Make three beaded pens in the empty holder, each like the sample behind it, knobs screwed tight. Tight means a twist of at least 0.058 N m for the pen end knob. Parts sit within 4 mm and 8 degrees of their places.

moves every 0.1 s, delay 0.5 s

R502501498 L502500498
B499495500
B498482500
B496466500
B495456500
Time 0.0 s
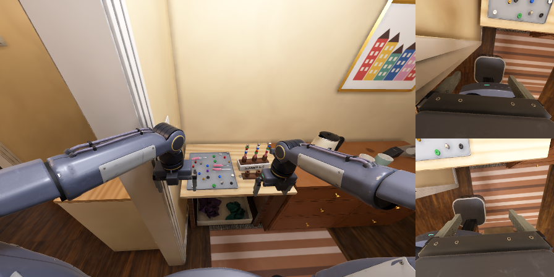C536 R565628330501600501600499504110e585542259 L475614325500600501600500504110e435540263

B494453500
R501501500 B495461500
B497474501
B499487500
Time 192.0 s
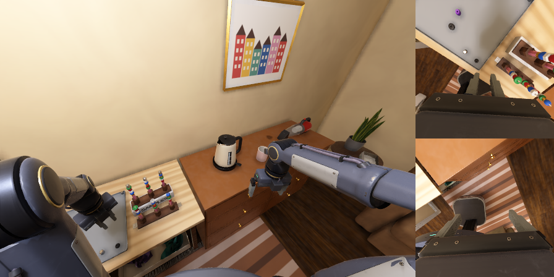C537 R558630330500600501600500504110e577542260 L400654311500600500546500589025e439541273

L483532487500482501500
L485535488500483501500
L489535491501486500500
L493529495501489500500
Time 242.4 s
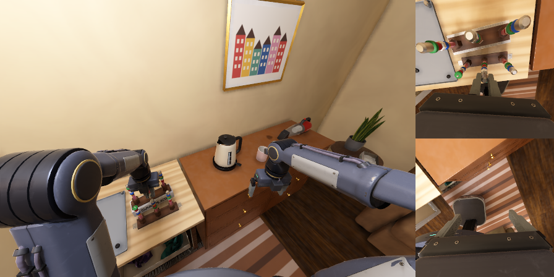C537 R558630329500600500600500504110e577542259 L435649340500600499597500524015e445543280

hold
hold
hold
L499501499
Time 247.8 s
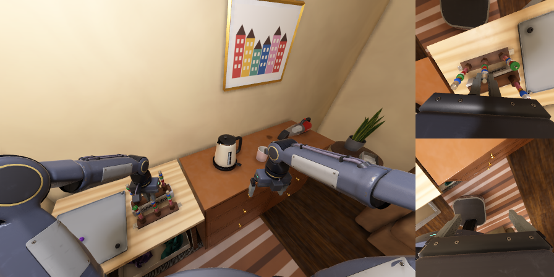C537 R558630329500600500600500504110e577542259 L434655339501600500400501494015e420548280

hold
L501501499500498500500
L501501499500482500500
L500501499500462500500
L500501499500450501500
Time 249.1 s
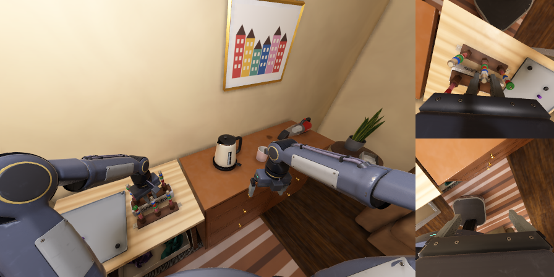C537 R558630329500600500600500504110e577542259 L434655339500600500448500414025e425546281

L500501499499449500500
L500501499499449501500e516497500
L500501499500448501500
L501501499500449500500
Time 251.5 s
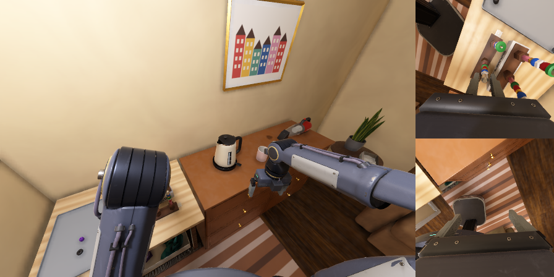C537 R558630329500600500600500504110e577542259 L434655339501600500413500550025e474552290

L500501499500501500475
hold
L499501499500500500500
L499501499
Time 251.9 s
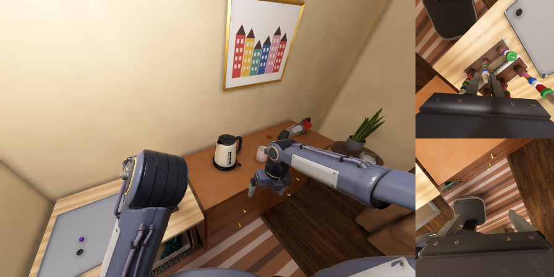C537 R558630329500600500600500504110e577542259 L434655339501600500405501530025e477554290

hold
hold
L500501499500501500500
L500501499500518500500
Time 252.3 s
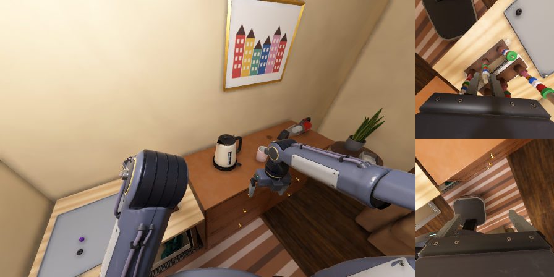C537 R558630329500600500600500504110e577542259 L434655339501600500405501531015e477554290

L499501499500539500500
L499501499501549500500
L499501499501551500500
L499501499501552500500
L500501500501552500500
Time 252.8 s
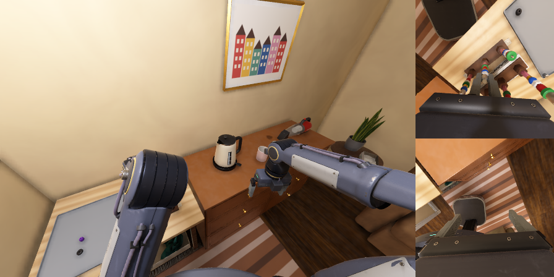C537 R558630329500600500600500504110e577542259 L434655339501600500409501541015e475553290

L500501499501550500500
L500501499501550500500
L500501499501552500500
L500501500500552500500
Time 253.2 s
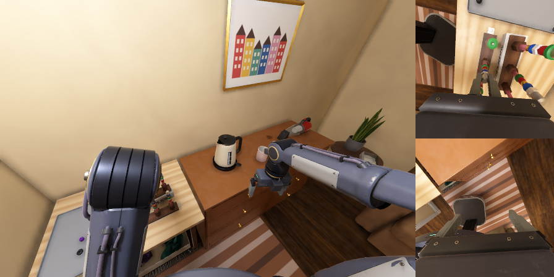C537 R558630329500600500600500504110e577542259 L434655339501600500464500593015e463547286

L500501500500551500500
L500501499501551499500e481497494
L500501499501551499500
L500501499501551500500
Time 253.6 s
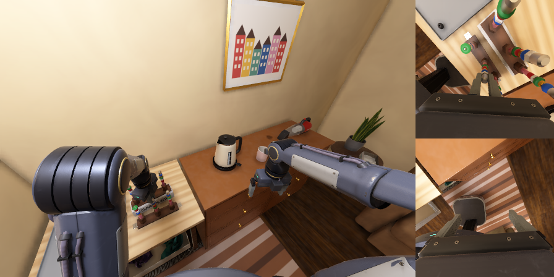C537 R558630329500600500600500504110e577542259 L434655339500600500540499592015e452545284

L500501499501552500500
L500501499501551499500
L500501499500551499500
L500501499500552500500
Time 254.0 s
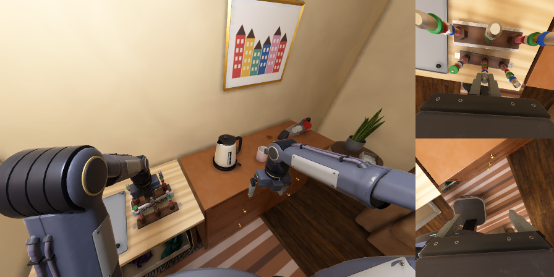C537 R558630329500600501600500504110e577542259 L434655339501600500593499537015e444544283

L500501499501552500500
L500501499501551499500
L500501499500552500500
L500500499500552500500e491501496
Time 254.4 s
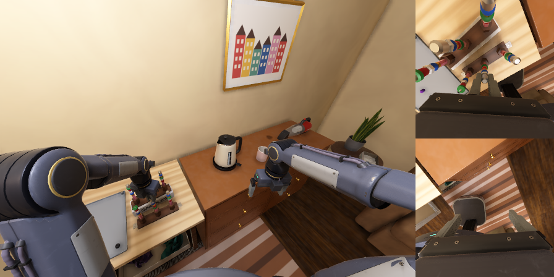C537 R558630329500600500600500504110e577542259 L434655339501600500592499461015e436545282

L500500499501552500500
L500501499501552500500
L500501499500552500500
L500501499500551500500
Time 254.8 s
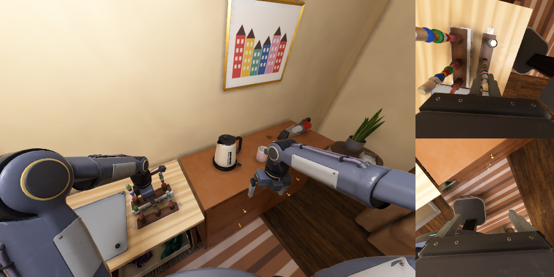C537 R558630329500600500600500504110e577542259 L434655339501600500537500407015e430545281

L500500499500552499500
L500500499501552499500
L500501499501552500500
L500501499501551500500
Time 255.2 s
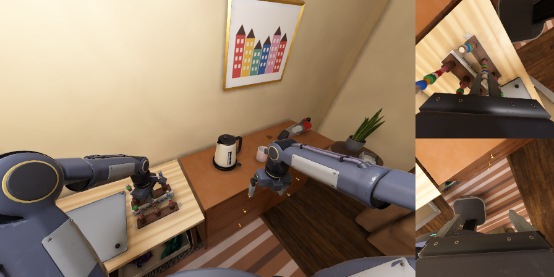C537 R558629329500600501600500504110e577542259 L435655339500600500460500408015e425546281

L500501499500534500500
L500501499500512500500
L500501499500502500500
hold
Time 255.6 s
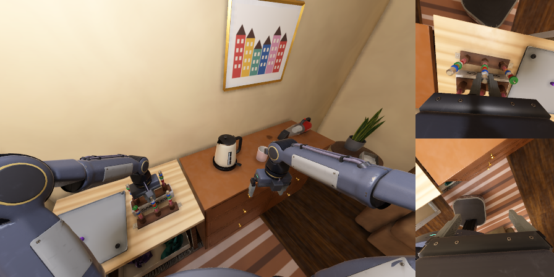C537 R558630329500600500600500504110e577542259 L435655339501600500407501464015e421548280

L500501499500500500510
L500501499500500500509
hold
hold
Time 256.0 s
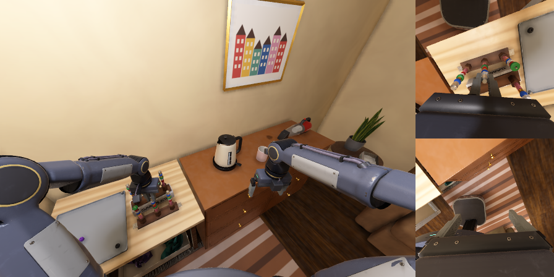C537 R558630329500600500600500504110e577542259 L434655339501600500400501494015e419548280

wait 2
L500500499500498500500
L500500499500482500500e507496498
L500501499500462500500
L501501499500452500500
L501501499500449500500
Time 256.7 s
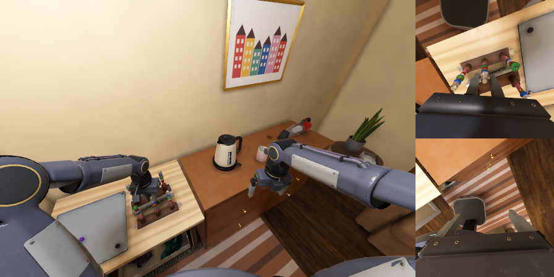C537 R558630329500600500600500504110e577542259 L434655339501600500400501494024e419548280

L500501499500448500500
L500501499499447500500
L500500499499448500500
L500500499500448500500
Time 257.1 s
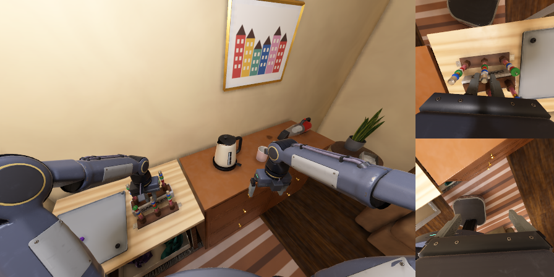C537 R558630329500600500600500504110e577542259 L434655339501600500410501457024e422547280

L500501499500449501500
L500501499499449501500e514497500
L500501499500448500500
L500501499500448500500
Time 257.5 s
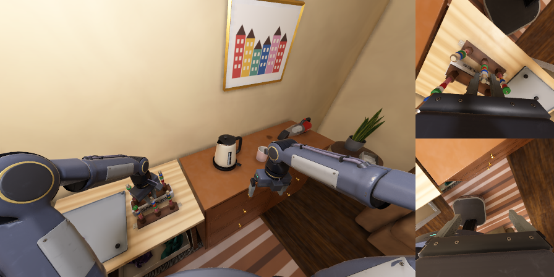C537 R558630329500600500600500504110e577542259 L435655339501600500467500406024e426546281

L500501499500448500500
L500501500500447500500
L500501499499449500500e516497500
L500500499499448500500
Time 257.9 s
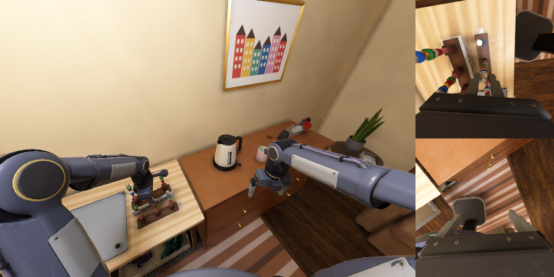C537 R558630329500600500600500504110e577542259 L435655339500600500543500410024e431545281

L500500499500448500500
L500501499500448500500
L500502499500448500500
L500501499500449500500e521500501
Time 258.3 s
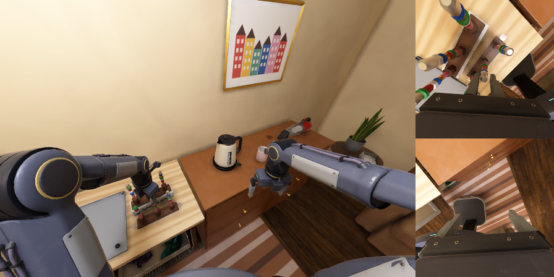C537 R558630329500600500600500504110e577542259 L435655339500600500594500467024e437544282

L500501499499449500500
L500501499500450500500
L499501499500449500500
L500501499500448500500
